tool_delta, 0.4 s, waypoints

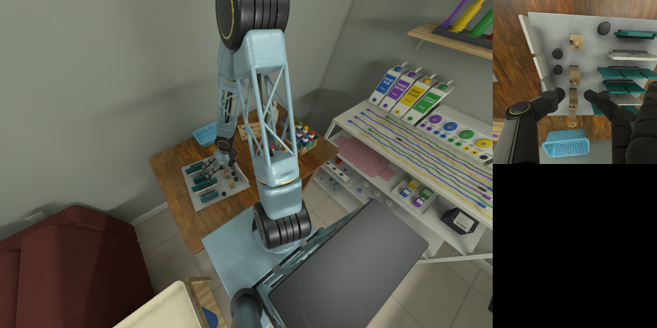R -124 813 545, -11 99 10, -90 -6 -44, 33, tips 0 -30 176, 30 123 158, 0 27 178, -30 123 158. Camera 948, 0 82 57, 100 0 0

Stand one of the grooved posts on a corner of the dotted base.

R503500509500500500502t500499500i500502498m500501500r500502498
